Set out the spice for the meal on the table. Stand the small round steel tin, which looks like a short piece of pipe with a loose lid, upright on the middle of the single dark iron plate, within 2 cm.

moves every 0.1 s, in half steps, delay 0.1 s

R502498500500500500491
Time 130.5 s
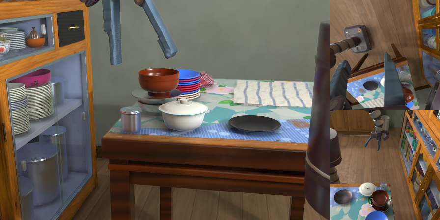C515 R477534481500600501407499538116e518415465

R499506516504498500500
R498520542512494499484
R494534566520490497500
R491542580526486497491
R491538582532484498500
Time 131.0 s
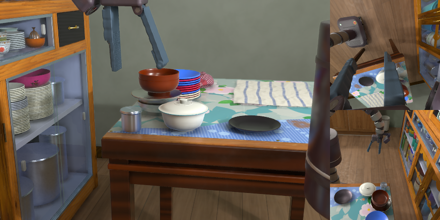C515 R475541495502599514405497531089e513423466

R496534578534484496490
R496534576536484496500
R494534574536484496500
R494532572536482498500
R492530570536482498500
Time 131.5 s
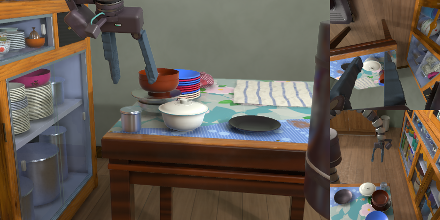C515 R473551516502590544401495514079e509439462

R494532572536482496500
R492534572534482496500
R494538576534482498500e507586518
R492542578534482498500e502592530
R492544574530484498500e500590538
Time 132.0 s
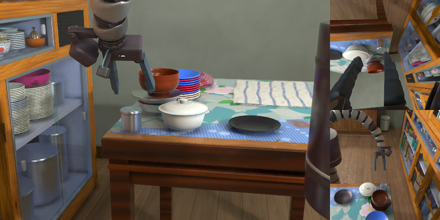C515 R471563536497572570400499497079e509462466

R492544566524488499500e501586544
R495542550518492501500
R496532532512494503500
R499520516
hold
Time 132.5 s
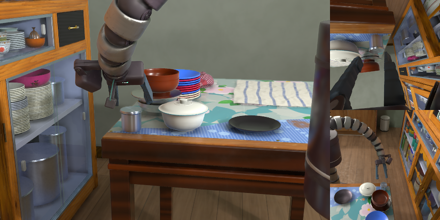C515 R469574548493562578400500490079e510479475

hold
hold
hold
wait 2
R502494496
hold
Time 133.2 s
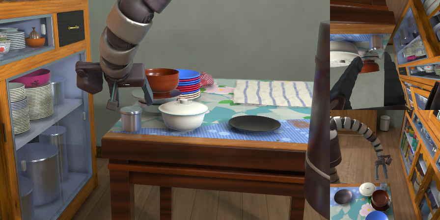C515 R469573548492562578400500490079e511479475

hold
hold
R500522500
R500548502
R501568512
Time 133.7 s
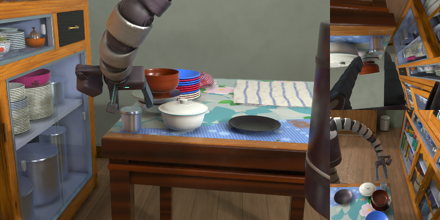C515 R469579548493562578400500490079e511484478

R501576520500498500496
R502560530
R504534534502498502491
R506518528
R505506518
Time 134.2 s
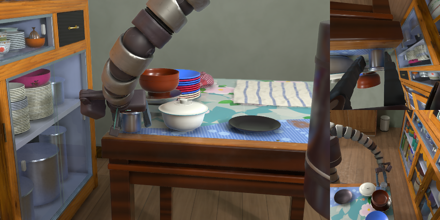C515 R469593556493561579400500490070e512500485

R505498510
Re482490495
R500496500
R498494498500500500476
hold
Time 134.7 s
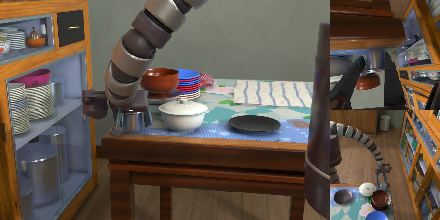C515 R470594558492561578401500490066e511499486

R502496496
hold
hold
hold
R502486498
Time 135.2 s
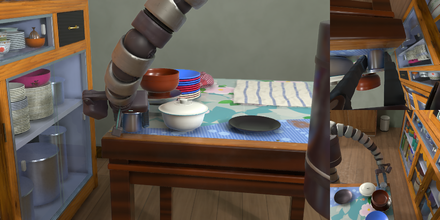C515 R470594557492562578401500490060e511499486

R502472498
R500458498
R500450498
R498448500
R498460498
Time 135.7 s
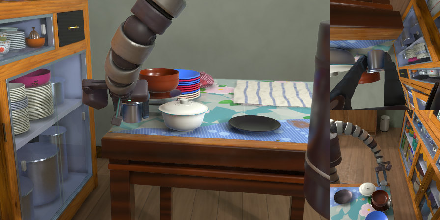C515 R470584557492562578401500489060e510488484

R500476498
R502488498
hold
hold
hold
Re486496497
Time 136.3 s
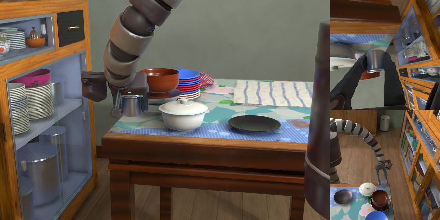C515 R470581557492561578401500490060e510486483

Re478492493
hold
hold
hold
R500496498e475492489
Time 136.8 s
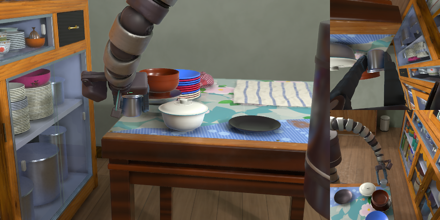C515 R470581558492562578401500490060e507484482

Re469490486
R504496494
Re488500491
R502492500
Re488500493
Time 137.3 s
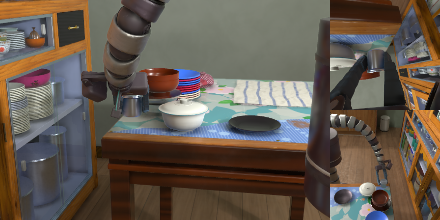C515 R469581557492562578401500490060e503482480

hold
hold
Re492502492
R504498498
hold
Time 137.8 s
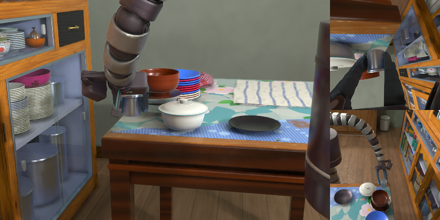C515 R469581557492562578401500490060e501482478

R504496500e497508490
hold
R504492496502502498500e499510484
hold
R502496498
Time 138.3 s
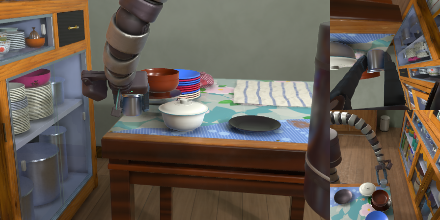C515 R469581557493562578400500490060e501483476

R504496500
R504486500
R504474500
R508462500
R514454499
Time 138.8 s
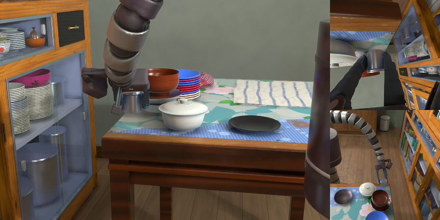C515 R470576558492561578401500490060e502478477

R526450499500502498500
R536446500e532460498
R550450501500506500500
R572450498502508498500
R580458499500508498500
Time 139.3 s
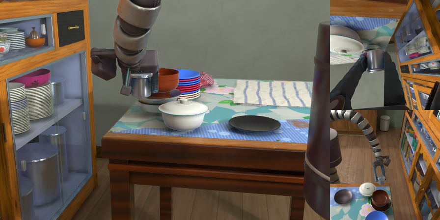C515 R481564558493562578400499492060e512464481

R588468507500512498500
R598478508500514498500
R604484506500514496500e564482540
R608490506500516498500
R610496506502518498500
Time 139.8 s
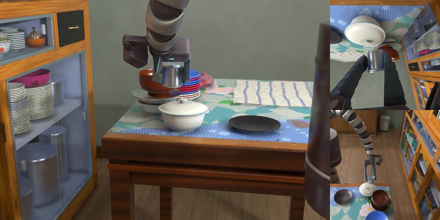C515 R506558559501562579400499502060e529456492

R612500508500516498500
R612504508500516498500e566510544
R612510504500518498500
R612510506500518498500
R608518506500514498500
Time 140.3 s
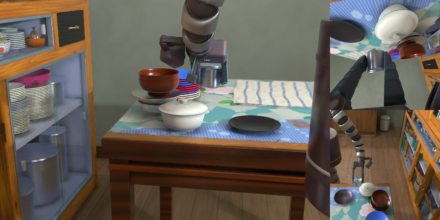C515 R536560561512562578401499516060e548458505

R606520506500514498500
R596528504500512498500
R586532501500510498500
R570536502
R556542501500506498500
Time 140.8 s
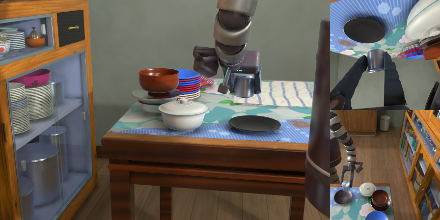C515 R560570563519561577403499524060e562467514

R540544498
R528544496
R518536497
R510526497
R504514496
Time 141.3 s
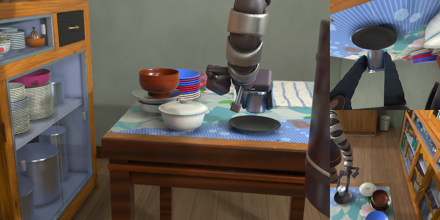C515 R567581564520561576403500526060e562478515

hold
hold
hold
hold
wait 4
R498516498
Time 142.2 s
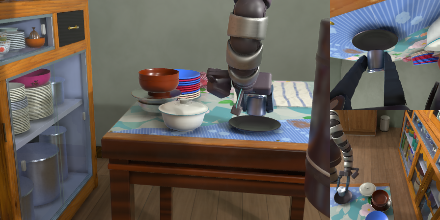C515 R567582564520561576403500526060e562478515

R498538498e487536489
R498540496e493540486
R502532496e497532486
R502520496e499518488
R500510496e498510492
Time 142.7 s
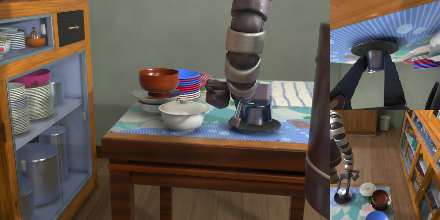C515 R566592564521561576403500526060e560487511

Re498504496
hold
hold
R502496498500500500511
hold
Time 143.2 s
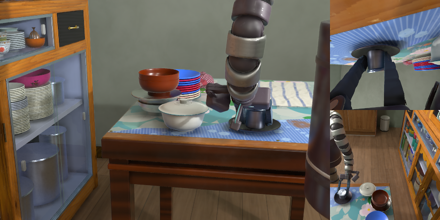C515 R566593564520562576403500526060e560488511

hold
hold
R496492492500500500509
R489484483
R484472469500500500508
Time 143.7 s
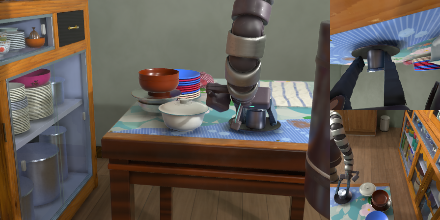C515 R566592563520562576403500526080e560486511

R479458451e483472487
R477444443e479458485
R479428445e483448483
R484426459e487444485
R494440474e493454490
